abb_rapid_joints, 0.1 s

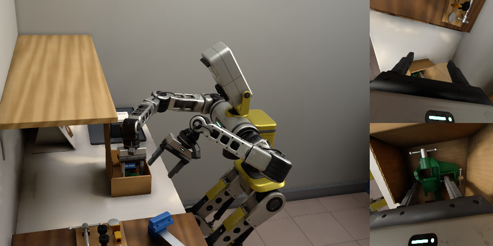R joints 100 -3 -98 56 109 -81 144, 512 82 834, 0 18 -98, 100 5 0, 63. L joints 147 72 -119 118 91 -77 -47, 452 310 999, 62 -3 -79, 79 -2 62, 85. Torso joints 238. Base. Camera 784 1537 1779, -28 -86 -43, -96 28 7
T_ROB_R: MoveAbsJ [100.0,-2.8,-97.7,55.7,108.5,-80.5,144.3], vmax, fine, tool0;
T_ROB_R: g_MoveTo 63.1;
T_ROB_L: MoveAbsJ [147.2,71.7,-118.9,118.0,91.2,-76.7,-46.9], vmax, fine, tool0;
T_ROB_L: g_MoveTo 84.8;
Set_torso [238.1];
Set_base [0.0,0.0,0.0];

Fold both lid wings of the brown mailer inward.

T_ROB_R: MoveAbsJ [100.5,-2.6,-97.4,56.0,108.7,-81.1,144.3], vmax, fine, tool0;
Set_base [-0.1,0.0,0.0];
